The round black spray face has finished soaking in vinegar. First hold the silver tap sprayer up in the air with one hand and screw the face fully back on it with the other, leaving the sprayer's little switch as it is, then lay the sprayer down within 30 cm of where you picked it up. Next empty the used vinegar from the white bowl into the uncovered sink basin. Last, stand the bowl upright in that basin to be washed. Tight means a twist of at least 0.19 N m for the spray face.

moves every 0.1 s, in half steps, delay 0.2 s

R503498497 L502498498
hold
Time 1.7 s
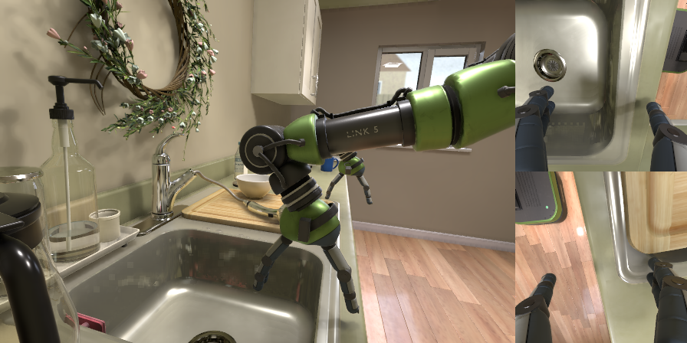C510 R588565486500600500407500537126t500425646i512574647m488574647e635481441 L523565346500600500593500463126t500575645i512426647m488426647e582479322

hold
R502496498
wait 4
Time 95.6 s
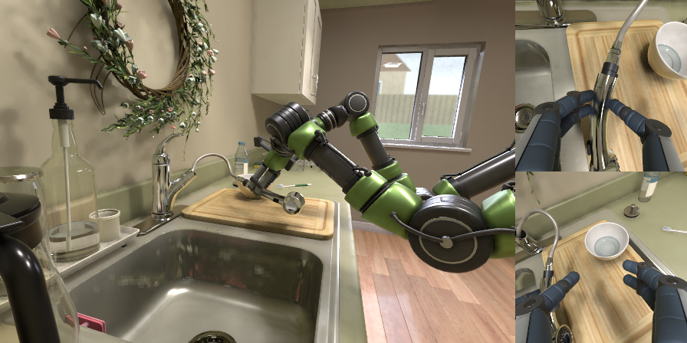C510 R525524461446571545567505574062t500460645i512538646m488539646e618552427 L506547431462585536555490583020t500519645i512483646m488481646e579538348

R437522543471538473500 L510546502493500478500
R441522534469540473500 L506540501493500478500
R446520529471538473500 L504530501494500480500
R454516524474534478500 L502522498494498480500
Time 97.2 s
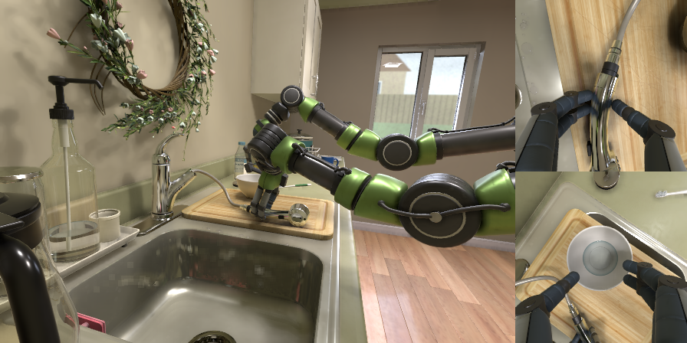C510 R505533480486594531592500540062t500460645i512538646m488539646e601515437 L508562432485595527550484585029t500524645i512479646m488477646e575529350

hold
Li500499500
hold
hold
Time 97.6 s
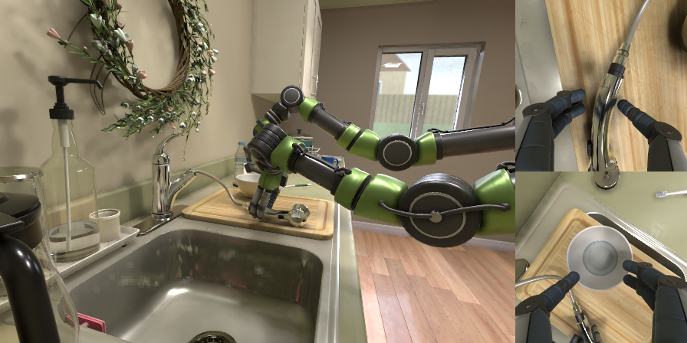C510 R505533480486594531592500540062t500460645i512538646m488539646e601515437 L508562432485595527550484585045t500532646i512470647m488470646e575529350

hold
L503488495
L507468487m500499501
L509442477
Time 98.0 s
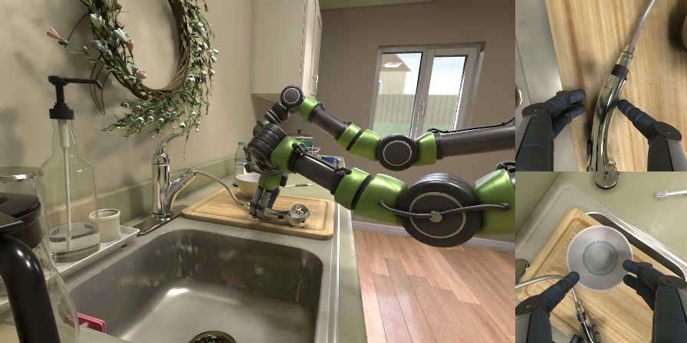C510 R505533480486594531592500540062t500460645i512538646m488539646e601515437 L508562432485595527550484585046t500532646i512469647m488470646e575529350

L508420465
L498414446502498502500
L479424421505494507500
L458446394506490510500
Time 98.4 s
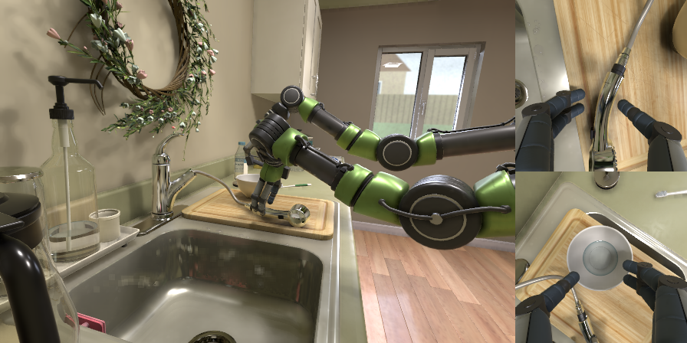C510 R505533480486594531592500540062t500460645i512538646m488539646e601515437 L509555430485595527550484585046t500532646i512469647m488469647e575530349

L444470375507488514500
L437484361507488516500
L441494351506488518500
L448494347506488518500
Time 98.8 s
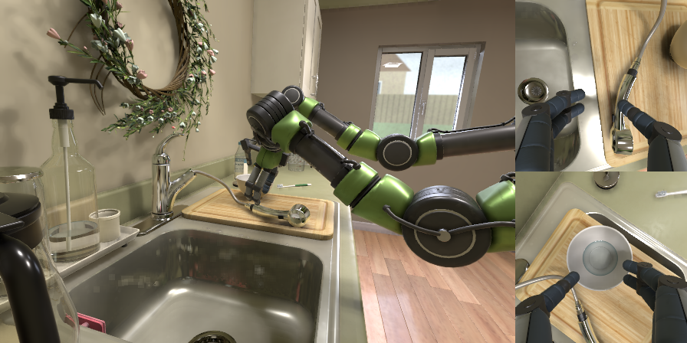C510 R505533480486594531592500540062t500460645i512538646m488539646e601515437 L503544415479593529547484587046t500532646i512469647m488469647e573534342

L457496345504486519500
L465494345504486519500
L474494342501486521500
L485494341501486521500
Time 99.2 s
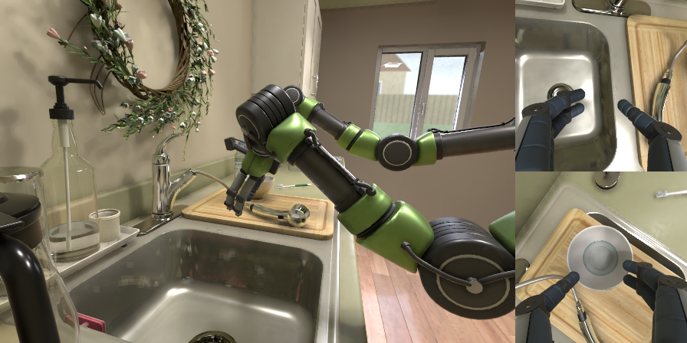C510 R505533480486594531592500540062t500460645i512538646m488539646e601515437 L494543391467589531543485589046t500532646i512469647m488469647e571543328

L495494339500486520500
L505494339500484520500
L516492340497484522500
L525490342497484522500
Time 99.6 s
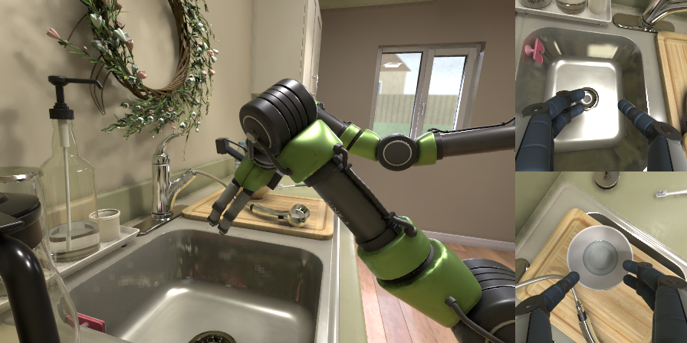C510 R505533479486594531592500540062t500460645i512538646m488539646e601515437 L490543364455584529537488592046t500532646i512469647m488469647e574552315

L537490344495484521500
L544490352495484521500
L551490364493486521500
L551490384494488517500
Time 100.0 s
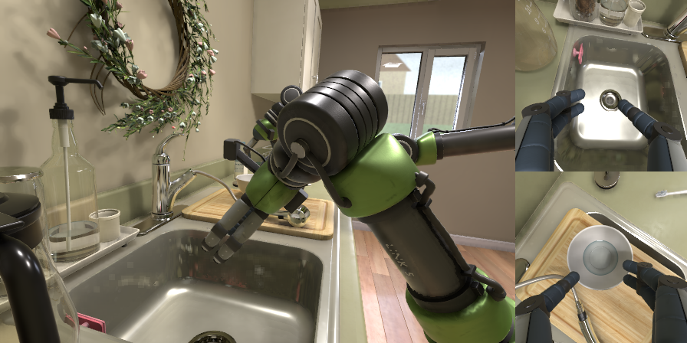C510 R505533479486594531592500540062t500460645i512538646m488539646e601515437 L492541338442578523530493595046t500532646i512469647m488469647e580560303

L545490410495490513500
L532494440496492509500
hold
L509498488
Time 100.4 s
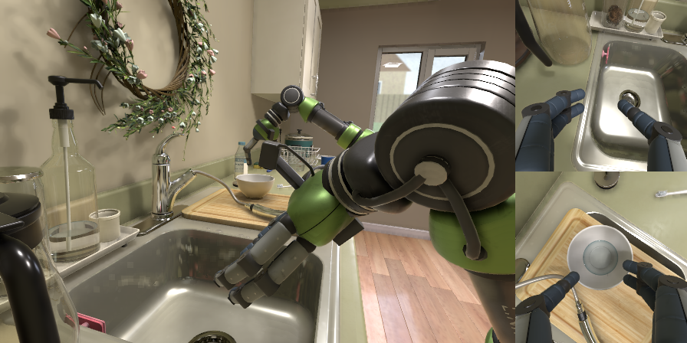C510 R505533479486594531592500540062t500460645i512538646m488539646e601515437 L500540317432572517523499597046t500532646i512469647m488469647e588567294

hold
hold
hold
hold
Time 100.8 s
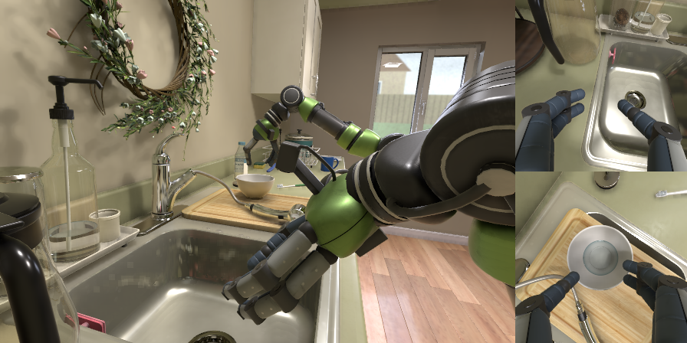C510 R505533479486594531592500540062t500460645i512538646m488539646e601515437 L502539313430570514521501598046t500532646i512469647m488469647e589568292

R506498501
L502498502
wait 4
Rt500491501i500509501m500508501
Rt500471499i500528499m500528499
Rt500452491i500550491m500550491
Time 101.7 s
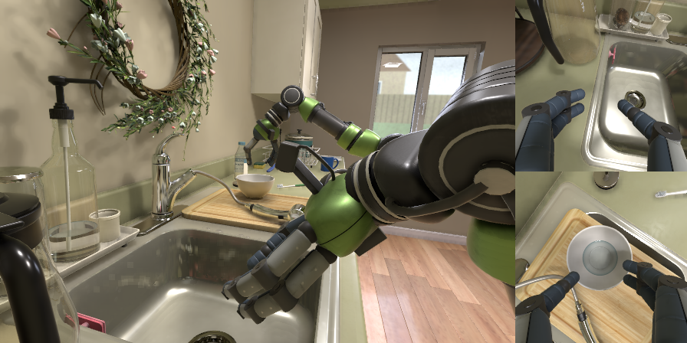C510 R505533480486594531592500540062t500460645i512538646m488539646e601515437 L501539313430570515521501598046t500532646i512469647m488469647e589568292

Rt500448482i500552483m500552483
hold
Rt500480487i500520487m500520487
hold
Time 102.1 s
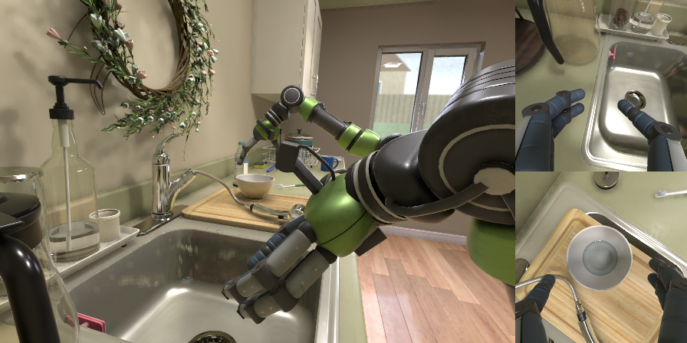C510 R505533480486594531592500540126t500417640i512582641m488583641e601515437 L501539313430570515521501598046t500532646i512469647m488469647e589568292

hold
R499518506t500503502i500496503m500496503
R495538513t500512508i500487508m500487508
R489558520t500512508m500487508
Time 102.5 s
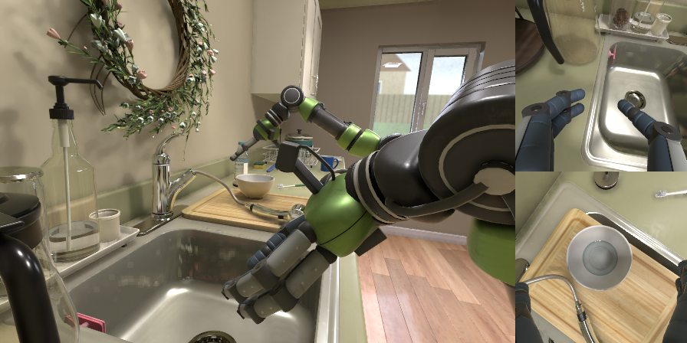C510 R505533480486594531592500540126t500397627i512601629m488602629e601515437 L501539313430570515521501598046t500532646i512469647m488469647e589568292

R489564522t500502501i500501499m500501499
R489560520t500507504i500495503m500495503
R494550519t500503502i500497502m500497502
R496542516t500512507i500489506m500488506
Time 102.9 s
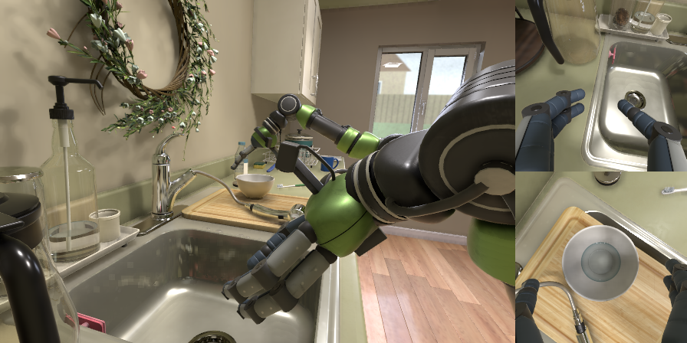C510 R503541482486594531592500540126t500407634i512591636m488591636e602515438 L501539313430570515521501598046t500532646i512469647m488469647e589568292

R497536512t500521509i500482508m500482508
R500524508t500499500i500501500m500501500
Rm500505497
Rt500488494m500509496
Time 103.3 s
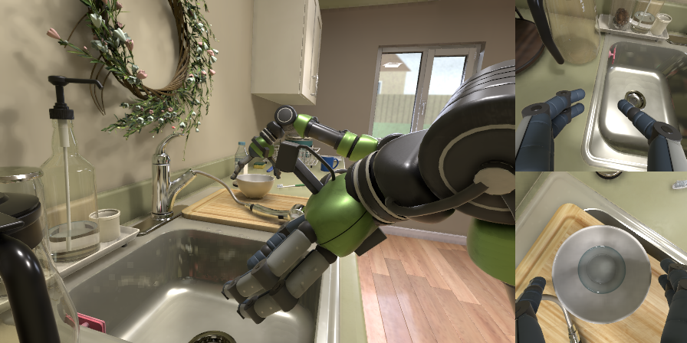C510 R501549485486594531592500540126t500418640i512583640m488583640e602515439 L502539313430570515521501598046t500532646i512469647m488469647e589568292

Rt500501501i500497502m500498502
Rt500505503i500493504m500497502
Rt500505503m500495503
Rt500504503i500495503m500495503
